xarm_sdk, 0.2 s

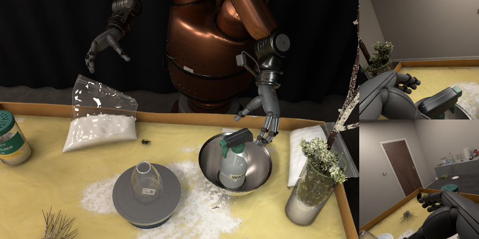R 548 125 269, 31 89 -33, 95 -32 3, 81, tips 13 -10 103, 18 88 104, 4 89 105, -11 89 102. L 400 512 215, 63 -11 -77, -21 -98 -2, 79, tips 13 7 104, 18 -84 105, 4 -85 106, -11 -85 102. Camera 876 816 834, -44 -52 -73, -76 65 0
right.set_servo_cartesian([548.1, 124.9, 269.1, 174.0, -70.7, 77.2])
right.set_gripper_position(850)
right.move_thumb(13.1, -10.3, 103.1)
right.move_index(17.8, 88.2, 104.1)
right.move_middle(3.6, 88.6, 105.5)
right.move_ring(-10.7, 88.7, 101.9)
left.set_servo_cartesian([400.3, 512.0, 214.9, -178.2, -39.7, -13.1])
left.set_gripper_position(832)
left.move_thumb(12.6, 6.7, 104.4)
left.move_index(17.8, -84.1, 105.3)
left.move_middle(3.7, -85.4, 105.8)
left.move_ring(-10.7, -84.9, 102.2)

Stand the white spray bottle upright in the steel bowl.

right.set_servo_cartesian([548.1, 124.8, 269.0, 174.0, -70.7, 77.2])
right.move_thumb(13.0, -10.8, 103.7)
right.move_index(17.6, 88.9, 103.9)
right.move_middle(3.5, 89.4, 105.1)
right.move_ring(-10.6, 89.6, 102.5)
left.set_servo_cartesian([382.4, 515.2, 242.8, -178.3, -39.7, -13.1])
left.set_gripper_position(847)
left.move_thumb(12.6, 7.2, 104.7)
left.move_index(17.8, -86.0, 104.9)
left.move_middle(3.7, -86.1, 105.7)
left.move_ring(-10.6, -86.1, 102.4)
